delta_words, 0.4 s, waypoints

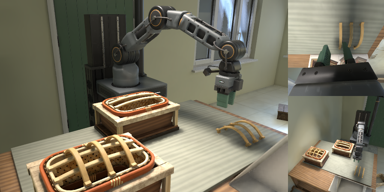R 300 298 804, -1 100 1, 72 1 69, 36. Base. Camera 455, 0 32 95, 100 0 0

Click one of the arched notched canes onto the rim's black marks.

R right 25 down 54 near 9 cw 10 B500500500
